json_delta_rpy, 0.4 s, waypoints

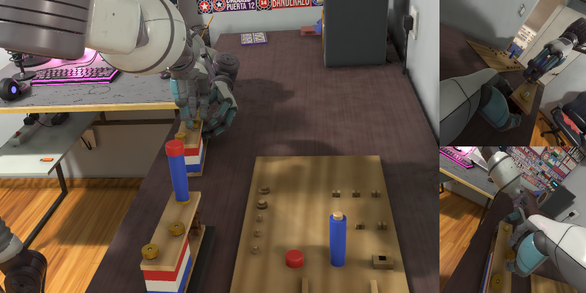R 579 94 120, 0 0 -100, 36 93 0, 34, tips 21 31 153, 34 84 154, 9 85 154. L 581 199 44, -69 -61 -38, -67 74 1, 38, tips 21 -28 153, 30 -85 154, 6 -88 155. Base. Camera 666 -1069 634, -2 89 -46, 100 -2 -10

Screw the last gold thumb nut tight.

{"right": {"position": {"x": 2.0, "y": 0.9, "z": 1.2}, "rotation": {"roll": 0.4, "pitch": 0.3, "yaw": 29.3}, "grip": 0.29, "thumb": {"thumb_x": 0.1, "thumb_y": -0.5, "thumb_z": 0.0}, "index": {"index_x": 0.0, "index_y": -0.2, "index_z": 0.0}, "middle": {"middle_x": 0.0, "middle_y": -0.1, "middle_z": 0.0}}, "left": {"position": {"x": -0.1, "y": -0.3, "z": -0.5}, "rotation": {"roll": 0.0, "pitch": -0.1, "yaw": 0.0}, "grip": 0.20, "thumb": {"thumb_x": -0.3, "thumb_y": -10.8, "thumb_z": -1.9}, "index": {"index_x": -0.2, "index_y": 6.5, "index_z": -0.8}, "middle": {"middle_x": 0.1, "middle_y": 4.0, "middle_z": -1.2}}, "base": {"forward": 0.1, "left": 0.0, "turn_left": 0.0}}
